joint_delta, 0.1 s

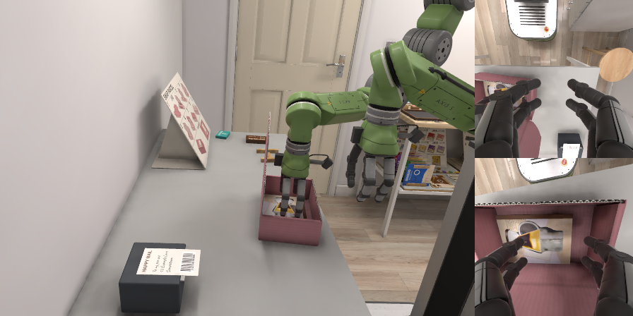R joints -31 22 15 55 138 115 89, 510 40 75, 0 -7 -100, 12 99 -7, 94, tips 19 -54 146, 18 55 147, -18 55 146, -18 -54 146. L joints 2 -39 73 80 119 149 27, 394 207 206, 0 -1 -100, 1 100 -1, 41, tips 19 29 147, 18 -29 147, -18 -29 146, -18 29 147. Torso joints 835. Base. Camera 701 845 543, -5 -92 -40, -100 3 6

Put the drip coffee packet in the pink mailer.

R525412585590460613410499t500500500i500500500m500500500r500500500 L500500500500500500500501t500500500i500500500m500500500r500500500
